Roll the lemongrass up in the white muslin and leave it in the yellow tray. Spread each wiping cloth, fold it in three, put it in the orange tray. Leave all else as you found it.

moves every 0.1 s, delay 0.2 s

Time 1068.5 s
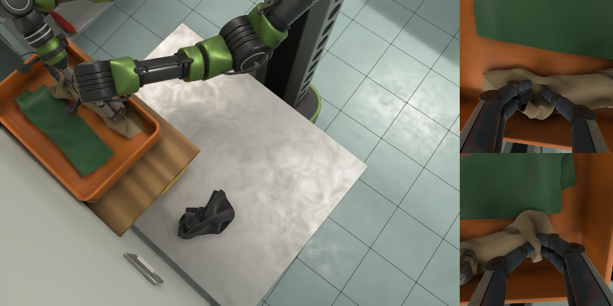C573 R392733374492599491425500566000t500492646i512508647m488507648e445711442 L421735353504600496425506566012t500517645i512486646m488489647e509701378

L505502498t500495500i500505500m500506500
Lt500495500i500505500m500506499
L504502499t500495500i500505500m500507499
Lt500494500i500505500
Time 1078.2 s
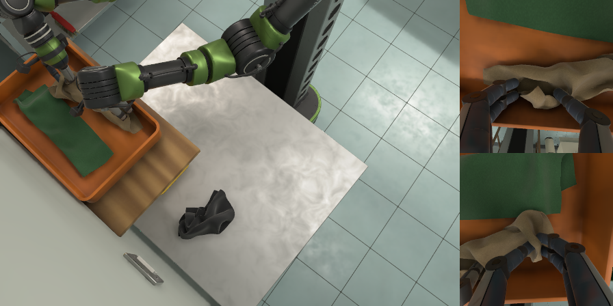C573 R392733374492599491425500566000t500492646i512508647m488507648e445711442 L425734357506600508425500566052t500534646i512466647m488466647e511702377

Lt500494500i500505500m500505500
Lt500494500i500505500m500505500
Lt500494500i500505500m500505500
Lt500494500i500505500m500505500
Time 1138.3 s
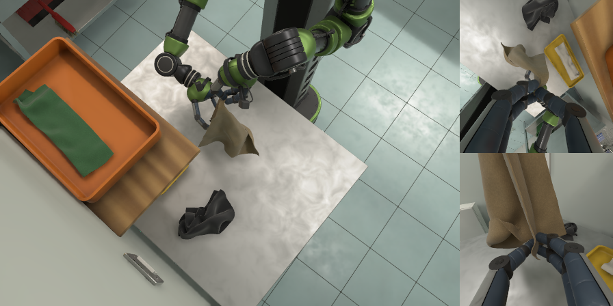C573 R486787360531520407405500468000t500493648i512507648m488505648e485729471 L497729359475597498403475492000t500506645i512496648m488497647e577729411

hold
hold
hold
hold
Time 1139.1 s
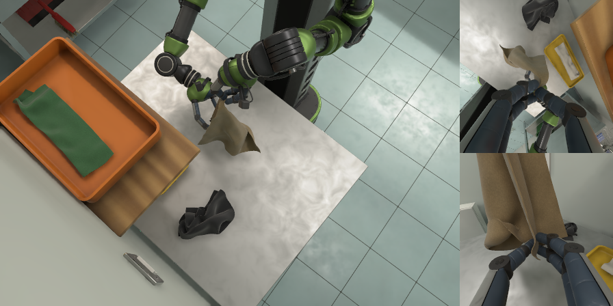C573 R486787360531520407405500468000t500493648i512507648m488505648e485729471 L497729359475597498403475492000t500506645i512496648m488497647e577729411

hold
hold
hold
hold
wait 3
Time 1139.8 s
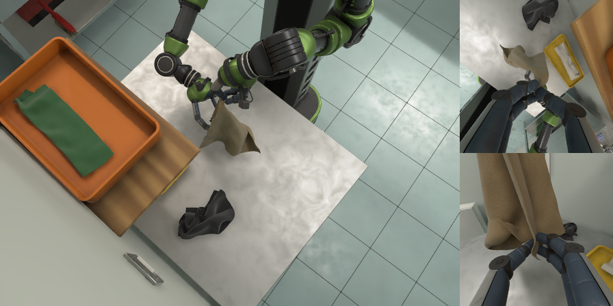C573 R486787360531520407405500468000t500493648i512507648m488505648e485729471 L497729359475597498403475492000t500506645i512496648m488497647e577729411

hold
hold
hold
hold
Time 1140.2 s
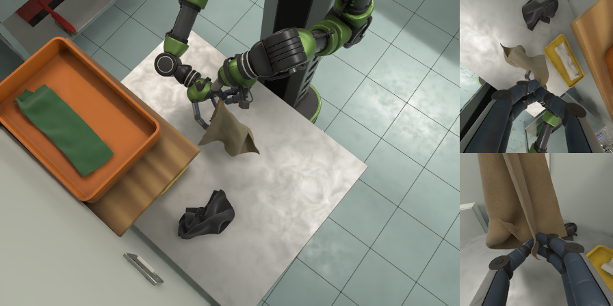C573 R486787360531520407405500468000t500493648i512507648m488505648e485729471 L497729359475597498403475492000t500506645i512496648m488497647e577729411

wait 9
Rt500505498i500497499m500496499
Rt500499498i500503499m500502499
Rt500489498i500510499m500512499
Rt500484498i500514499m500516499
Rt500486499m500514500
hold
Rt500497500
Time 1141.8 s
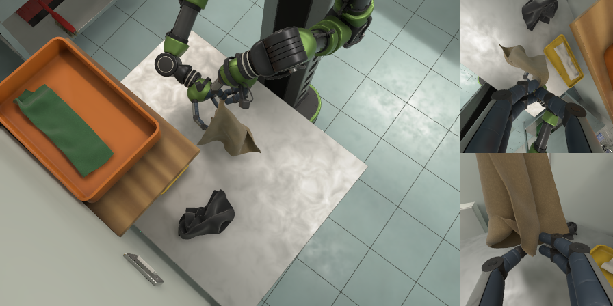C573 R486787360531521407405500468018t500482646i512517646m488516647e485729471 L497728359475597498403475492000t500506645i512496648m488497647e577729411

hold
hold
R501499501
R501498501
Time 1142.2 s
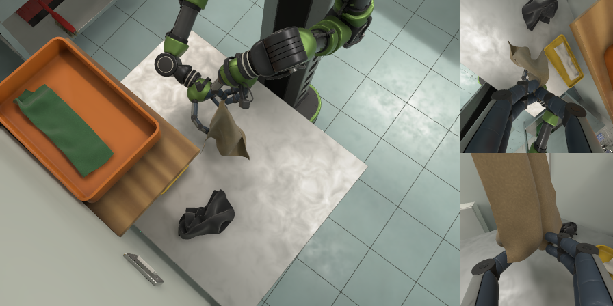C573 R486787360531521407405500468028t500477645i512522646m488522647e485729471 L497729359475597498403475492000t500506645i512496648m488497647e577729411

hold
R500498502
R499497506
R499496511
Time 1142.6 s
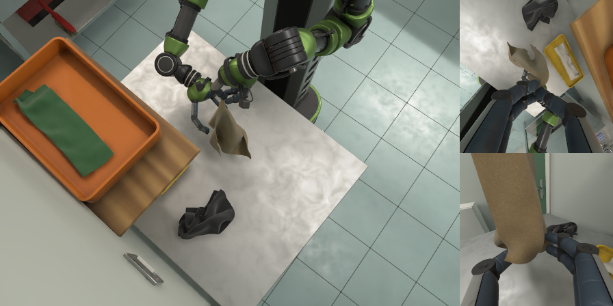C573 R486787360531521407405500468028t500477645i512522646m488522647e485729472 L497729359475597498403475492000t500506645i512496648m488497647e577729411

R498496516
R497496518
R495496518
R493495517
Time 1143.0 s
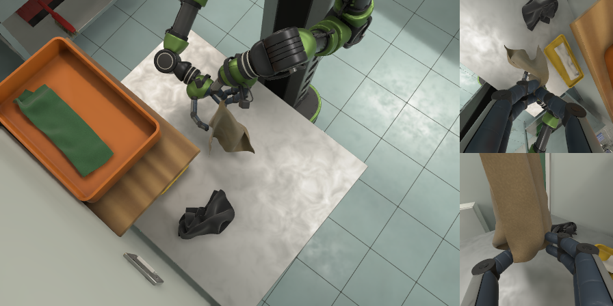C573 R485786364531521407405500468028t500477645i512522646m488522647e487730476 L497729359475597498403475492000t500506645i512496648m488497647e577729411

R490494516500502500500
R488492515500504500500
R486492514500507500500
R486491512500507500500
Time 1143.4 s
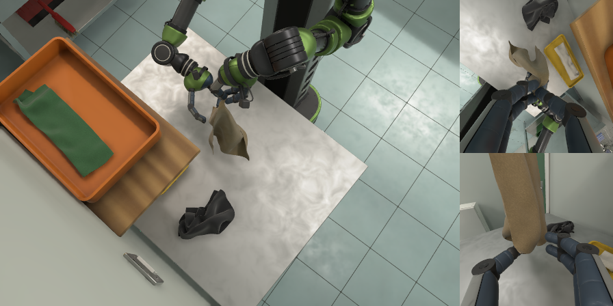C573 R482784369530521407405500469028t500477645i512522646m488522647e489730480 L497729359475597498403475492000t500506645i512496648m488497647e577729411

R488492510500506500500
R491494507499504500500
R495497504499503500500
hold
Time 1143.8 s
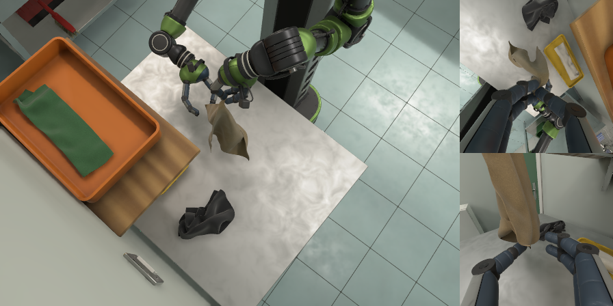C573 R478782373523521405403500476028t500477645i512522646m488522647e492729484 L497729359475597498403475492000t500506645i512496648m488497647e577729411

hold
hold
R501499501
hold
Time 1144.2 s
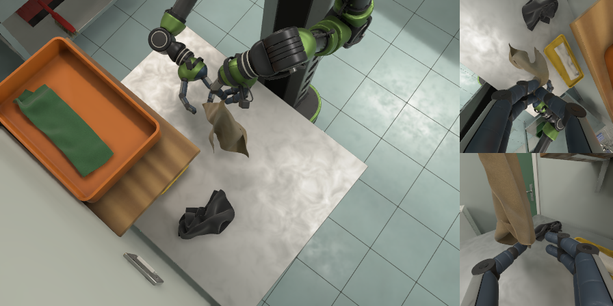C573 R476781374521520404402500478028t500477645i512522646m488522647e493729485 L497729359475597498403475492000t500506645i512496648m488497647e577729411

hold
hold
hold
hold
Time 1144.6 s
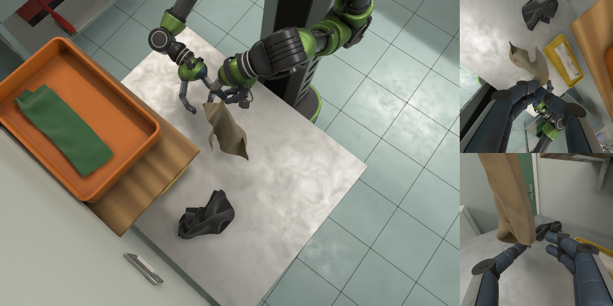C573 R476781374521520404402500478028t500477645i512522646m488522647e493729485 L497729359475597498403475492000t500506645i512496648m488497647e577729411

hold
hold
hold
hold
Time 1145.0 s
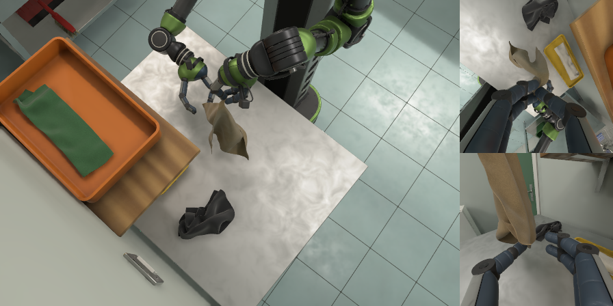C573 R476781374521520404402500478028t500477645i512522646m488522647e493729485 L497729359475597498403475492000t500506645i512496648m488497647e577729411

hold
hold
hold
hold
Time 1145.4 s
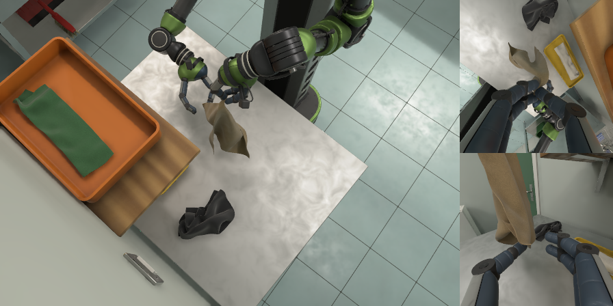C573 R476781374521520404402500478028t500477645i512522646m488522647e493729485 L497729359475597498403475492000t500506645i512496648m488497647e577729411

hold
hold
hold
hold
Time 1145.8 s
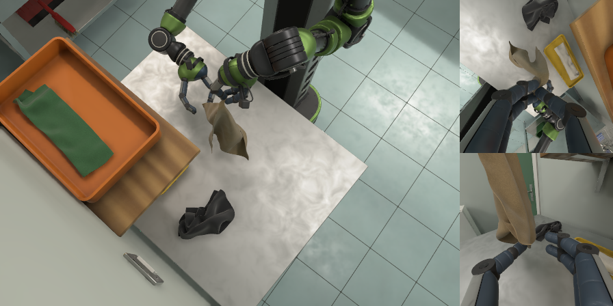C573 R476781374521520404402500478028t500477645i512522646m488522647e493729485 L497729359475597498403475492000t500506645i512496648m488497647e577729411

hold
hold
hold
hold
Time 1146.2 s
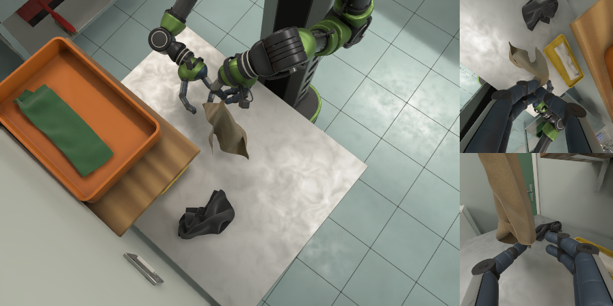C573 R476781374521520404402500478028t500477645i512522646m488522647e493729485 L497729359475597498403475492000t500506645i512496648m488497647e577729411

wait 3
R498501501501499500500
R495503501501498500500
R490506502501497501500
R487508502501497501500
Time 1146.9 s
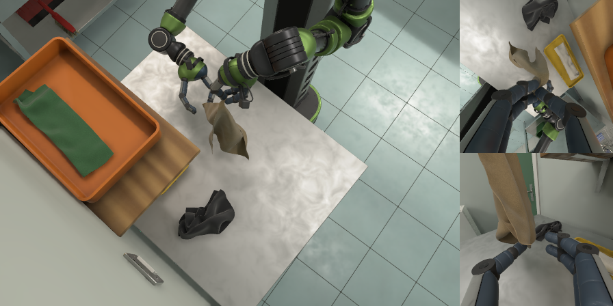C573 R476781374522521405403500478028t500477645i512522646m488522647e492729484 L497729359475597498403475492000t500506645i512496648m488497647e577729411

R486509502501496501500
R485509502501496500500
R485509503502495500500
R485509503502496501500
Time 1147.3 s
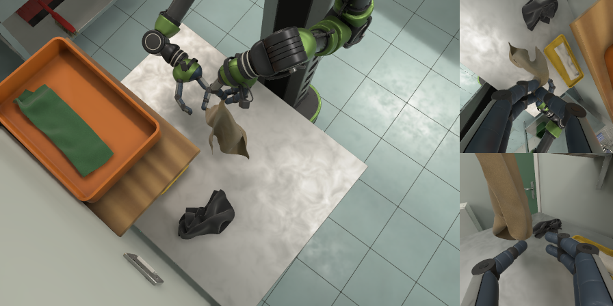C573 R472784374526522406403500474028t500477645i512522646m488522647e489730479 L497729359475597498403475492000t500506645i512496648m488497647e577729411

R488508503501496501500
R492506502
R496502501
R499501501501499500500
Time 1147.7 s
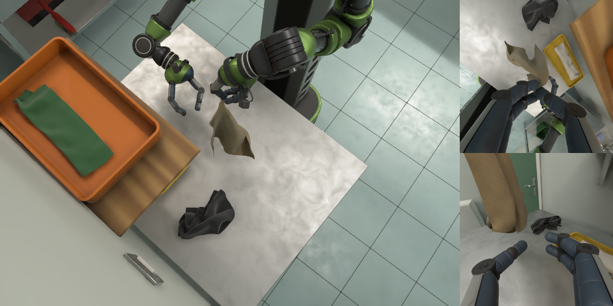C573 R467788375530524408405500469028t500477645i512522646m488522647e484729474 L497729359475597498403475492000t500506645i512496648m488497647e577729411

hold
hold
hold
hold
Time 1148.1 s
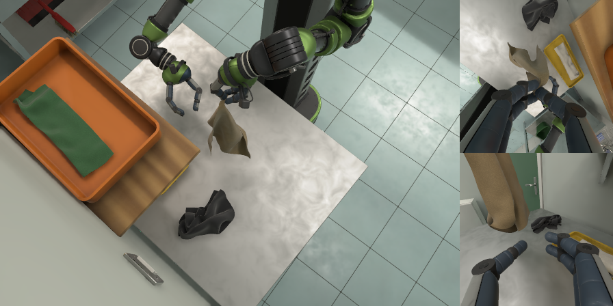C573 R466788375531524408405500468028t500477645i512522646m488522647e483729474 L497729359475597498403475492000t500506645i512496648m488497647e577729411

hold
hold
hold
hold
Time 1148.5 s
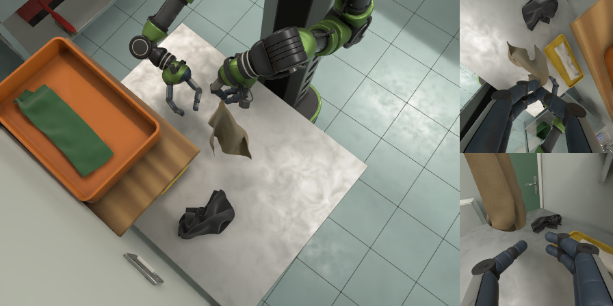C573 R466788375531524408405500468028t500477645i512522646m488522647e483729474 L497729359475597498403475492000t500506645i512496648m488497647e577729411

hold
hold
hold
hold
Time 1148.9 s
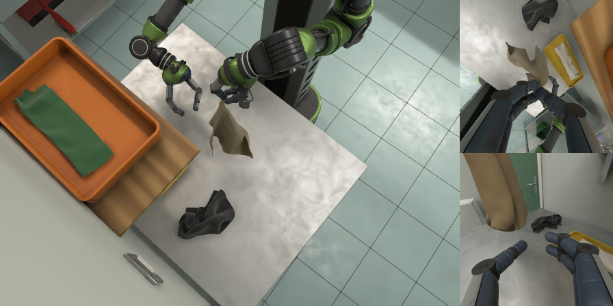C573 R466788375531524408405500468028t500477645i512522646m488522647e483729474 L497729359475597498403475492000t500506645i512496648m488497647e577729411

hold
hold
hold
hold
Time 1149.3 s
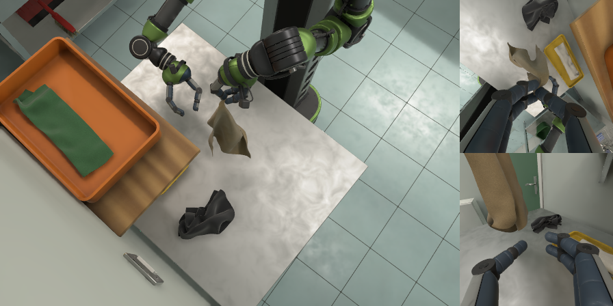C573 R466788375531524408405500468028t500477645i512522646m488522647e483729474 L497729359475597498403475492000t500506645i512496648m488497647e577729411

hold
hold
hold
hold
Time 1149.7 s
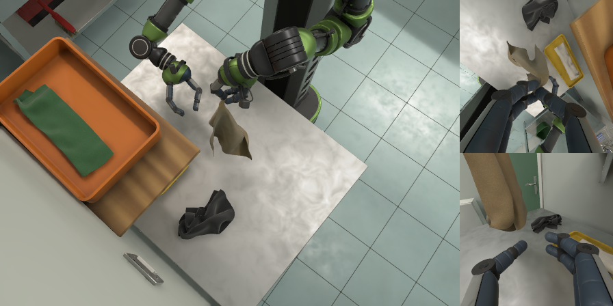C573 R466788375531524408405500468028t500477645i512522646m488522647e483729474 L497729359475597498403475492000t500506645i512496648m488497647e577729411

hold
hold
hold
hold
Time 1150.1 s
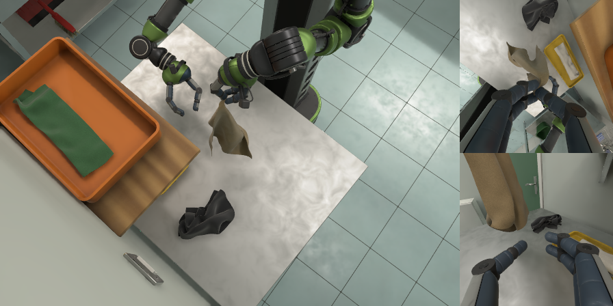C573 R466788375531524408405500468028t500477645i512522646m488522647e483729474 L497729359475597498403475492000t500506645i512496648m488497647e577729411

hold
hold
hold
hold
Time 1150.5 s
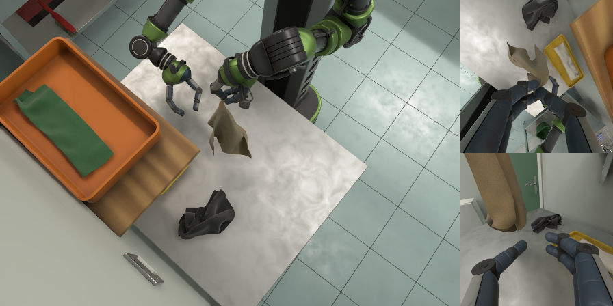C573 R466788375531524408405500468028t500477645i512522646m488522647e483729474 L497729359475597498403475492000t500506645i512496648m488497647e577729411

hold
hold
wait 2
R499498503501499501500 L501500501499503500500
R497497506503497501500 L500500501497506500500
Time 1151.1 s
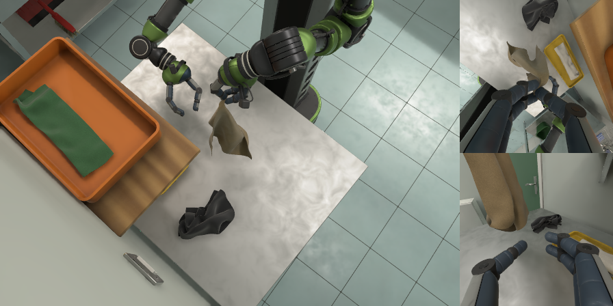C573 R466788375531524408405500468028t500477645i512522646m488522647e483729474 L497729359475597498403475492000t500506645i512496648m488497647e577729411

R494496510504495502500 L500501500495510500500
R492495512506493503500 L500501500493512501500
R491494514507492503500 L500501500492514501500
R491493514507491504500 L500501500492515501500
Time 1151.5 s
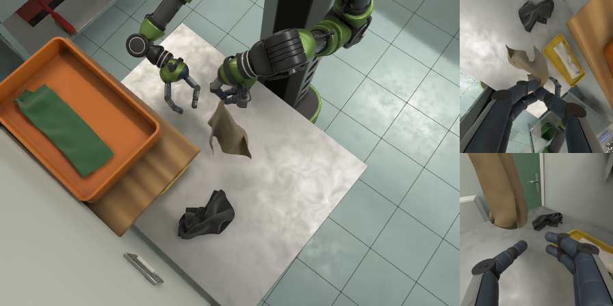C573 R464787378535529411407500463028t500477645i512522646m488522647e483729474 L497729358475597496403475503000t500506645i512496648m488497647e576729411

R491494515507491504500 L500501500492515500500
R491494514507491504500 L500502499492515500500
R493495512506493503500 L500502500492515500500
R496496509505495502500 L499502500491516501500
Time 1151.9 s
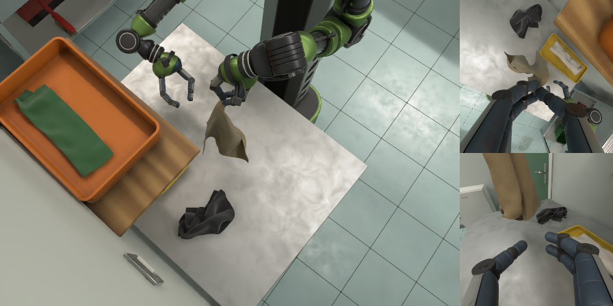C573 R461785383543538418411499454028t500477645i512522646m488522647e481729473 L496730358473596491406476522000t500506645i512496648m488497647e576729411

R498498506503497501500 L500501500491516501500
L500501500492516501500
L500501500492515500500
L500501499492515500500
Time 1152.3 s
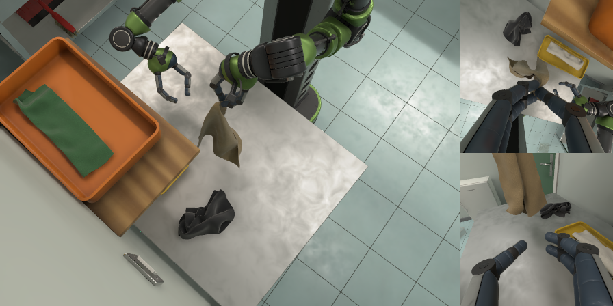C573 R460785385546542422414500450028t500477645i512522646m488522647e481729472 L496730358470594486412478542000t500506645i512496647m488496647e576729411

L500502500492515500500
L500502500492515501500
L500501500492515501500
L500501500492516501500
